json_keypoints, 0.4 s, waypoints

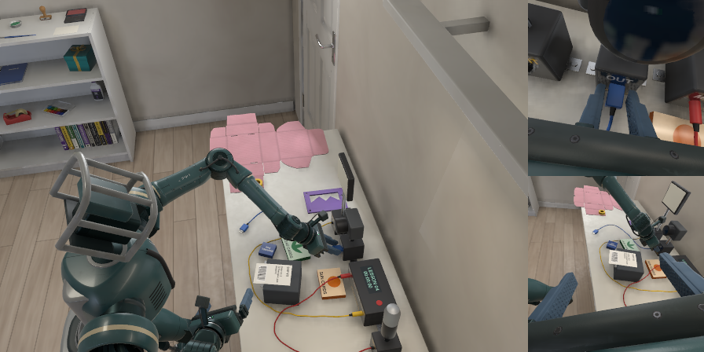R 313 -138 301, 31 87 -39, 91 -14 40, 110. L 670 170 45, 73 3 -69, 1 -100 -3, 29. Base. Camera 377 -829 1342, 6 73 -68, 99 -14 -7
{"right": {"points": [276.5, -241.5, 348.5, 254.5, -128.3, 275.4, 372.4, -146.7, 327.2]}, "left": {"points": [582.6, 167.2, 127.3, 670.0, 146.0, 44.1, 669.7, 194.7, 45.6]}, "base": [0.0, 0.0, 0.000]}

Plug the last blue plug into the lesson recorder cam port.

{"right": {"points": [276.5, -241.5, 348.3, 254.5, -128.3, 275.3, 372.4, -146.7, 327.0]}, "left": {"points": [578.9, 167.7, 132.9, 666.2, 144.0, 49.5, 665.8, 197.7, 51.2]}, "base": [-0.7, 0.3, 0.000]}
